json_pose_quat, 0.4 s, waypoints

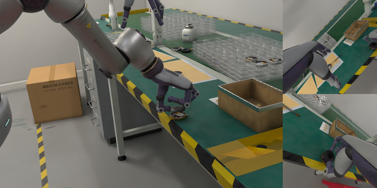R 644 36 771, 0 0 -100, 100 8 0, 13, tips 17 25 115, 26 78 114, 6 32 82, -11 28 72. L 576 296 994, 0 0 -100, -100 0 0, 106, tips 17 12 136, 28 -115 137, 5 -116 138, -18 -116 134. Camera 522 -834 1190, 2 93 -37, 99 -6 -9
{"right": {"position": [0.644, 0.036, 0.771], "rotation": [0.000, 0.678, 0.735, 0.002], "gripper": 0.013, "thumb": [0.017, 0.025, 0.115], "index": [0.026, 0.078, 0.114], "middle": [0.006, 0.032, 0.082], "ring": [-0.011, 0.028, 0.072]}, "left": {"position": [0.576, 0.296, 0.994], "rotation": [0.000, 0.707, -0.707, 0.000], "gripper": 0.106, "thumb": [0.017, 0.012, 0.136], "index": [0.028, -0.115, 0.137], "middle": [0.005, -0.116, 0.138], "ring": [-0.018, -0.116, 0.134]}}

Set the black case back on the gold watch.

{"right": {"position": [0.644, 0.036, 0.755], "rotation": [0.000, 0.678, 0.736, 0.003], "gripper": 0.000, "thumb": [0.018, 0.029, 0.114], "index": [0.026, 0.074, 0.112], "middle": [0.005, 0.032, 0.082]}}
